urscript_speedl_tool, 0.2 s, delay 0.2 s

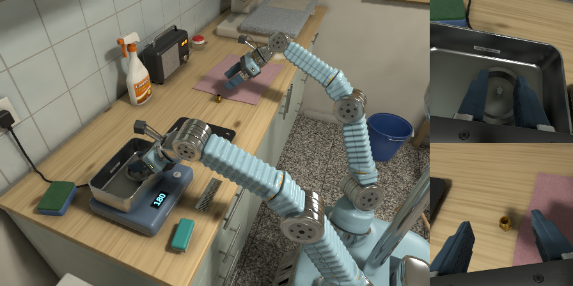R 47 579 995, -76 65 3, 4 0 100, 73. L -210 578 568, -70 63 32, 42 0 91, 34. Camera 1576, -1 67 74, 100 1 0

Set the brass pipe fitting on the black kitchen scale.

speedl(in_tool([-0.021, 0.004, 0.098, -0.03, -0.03, -0.03]), a=5) # right
rq_move(103) # right
speedl(in_tool([-0.013, 0.006, -0.202, 0.00, 0.07, -0.01]), a=5) # left
rq_move(13) # left
